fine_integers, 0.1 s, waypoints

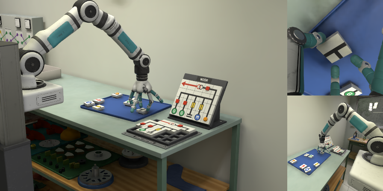R 648 -113 898, 0 0 -100, -3 100 0, 61, tips 0 -39 147, 113 -36 129, 23 31 147, -22 31 146, -112 -37 129. Base. Camera -882 -1652 1574, 68 68 -27, 70 -71 -1
64764,-11325,89832,-443,31392,35,6095,0,-3861,14667,11304,-3650,12906,2254,3121,14670,-2245,3105,14638,-11244,-3667,12889,0,0,0

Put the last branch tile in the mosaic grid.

64730,-11297,89030,-437,31381,32,6112,0,-3891,14669,11237,-3643,12899,2330,3168,14666,-2251,3133,14648,-11252,-3663,12881,-23,-1,-2
